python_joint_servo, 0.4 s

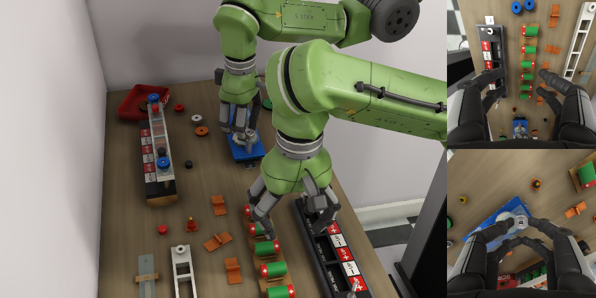R joints -8 -6 20 90 132 132 85, 441 -143 88, 0 1 -100, 57 82 0, 19, tips 18 -18 146, 18 17 146, -18 7 142, -18 -6 142. L joints -5 -22 50 82 125 142 -50, 426 165 150, 0 0 -100, 100 0 0, 55, tips 18 36 146, 18 -36 146, -18 -36 147, -18 36 146. Torso joints 834. Base. Camera 587 585 683, -11 -74 -66, -98 17 -3
right.servo_j([-0.146, -0.102, 0.349, 1.578, 2.306, 2.301, 1.488])
right.gripper.move(0.019)
right.move_thumb(0.018, -0.018, 0.146)
right.move_index(0.018, 0.017, 0.146)
right.move_middle(-0.018, 0.007, 0.142)
right.move_ring(-0.018, -0.006, 0.142)
left.servo_j([-0.095, -0.389, 0.879, 1.425, 2.177, 2.472, -0.871])
left.gripper.move(0.055)
left.move_thumb(0.018, 0.036, 0.146)
left.move_index(0.018, -0.036, 0.146)
left.move_middle(-0.018, -0.036, 0.147)
left.move_ring(-0.018, 0.036, 0.146)
torso.move(0.834)
base.move(0.000, 0.000, 0.000)

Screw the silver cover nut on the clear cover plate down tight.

right.servo_j([-0.182, -0.124, 0.418, 1.516, 2.320, 2.274, 0.793])
right.gripper.move(0.024)
right.move_thumb(0.018, -0.021, 0.146)
right.move_index(0.018, 0.020, 0.146)
right.move_middle(-0.018, 0.010, 0.143)
right.move_ring(-0.018, -0.009, 0.143)
left.gripper.move(0.056)
left.move_thumb(0.018, 0.035, 0.146)
